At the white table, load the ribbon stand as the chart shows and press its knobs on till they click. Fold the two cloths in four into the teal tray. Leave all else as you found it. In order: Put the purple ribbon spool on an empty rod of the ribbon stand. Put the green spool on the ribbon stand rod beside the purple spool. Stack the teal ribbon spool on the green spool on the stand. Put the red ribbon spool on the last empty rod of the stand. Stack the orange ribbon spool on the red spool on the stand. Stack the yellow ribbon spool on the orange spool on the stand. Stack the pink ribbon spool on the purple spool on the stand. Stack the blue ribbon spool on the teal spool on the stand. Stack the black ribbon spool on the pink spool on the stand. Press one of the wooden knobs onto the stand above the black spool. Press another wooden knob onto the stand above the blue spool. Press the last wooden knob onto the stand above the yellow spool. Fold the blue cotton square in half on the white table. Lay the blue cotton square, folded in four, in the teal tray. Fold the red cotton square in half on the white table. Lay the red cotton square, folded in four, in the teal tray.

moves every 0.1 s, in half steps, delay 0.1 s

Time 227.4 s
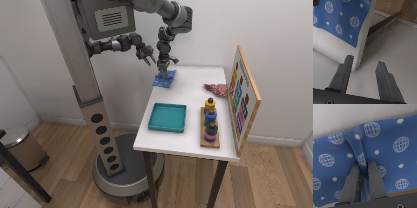C539 R501665523500600500470500405013e521561477 L481651550545588514411542518037e383604517

R500506498500500500496
hold
R500506500500502500495
R500504500500502500495
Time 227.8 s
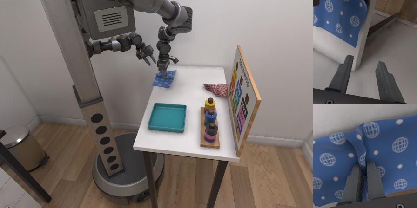C539 R501665523500600500470500405009e521561477 L481651550545588514411542518037e383604517

R500506498
hold
hold
R500504498
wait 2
R500496498
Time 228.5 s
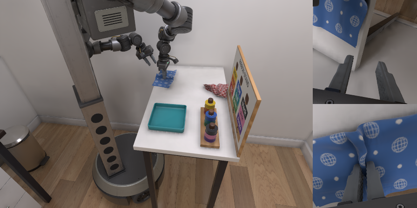C539 R501665523500600500469500405008e521561476 L481651550545588514411542518037e383604517

R500484498
R502468500500498502500
R502458500
R502454498
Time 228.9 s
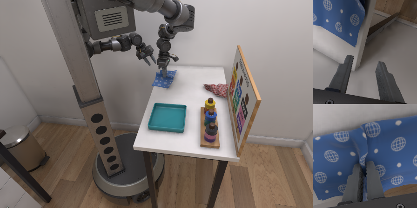C539 R501660523500600500470500405008e523559476 L481651550545588514411542518037e383604517

R502454498498500500500
R502454498
R500454498
R502456496500498500500
